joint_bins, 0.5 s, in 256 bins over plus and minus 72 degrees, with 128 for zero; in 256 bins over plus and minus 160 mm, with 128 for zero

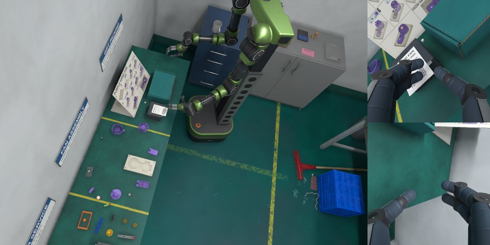R joints 0 -14 105 0 -82 0, 498 -221 941, 77 0 -64, 64 0 77, 40, tips 0 -29 146, 12 28 147, -12 28 147. L joints 28 -3 86 36 -95 -25, 510 270 920, 73 -39 -56, -68 -46 -56, 16, tips 0 17 146, 12 -16 147, -12 -16 147. Torso joints 798. Base. Camera 734 1246 2666, -16 -42 -89, -99 7 14

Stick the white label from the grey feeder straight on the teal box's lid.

128 128 128 128 128 128 81 128 128 128 128 128 128 128 128 128 128 123 131 114 148 102 32 128 128 128 128 128 128 128 128 128 128 128 128 128
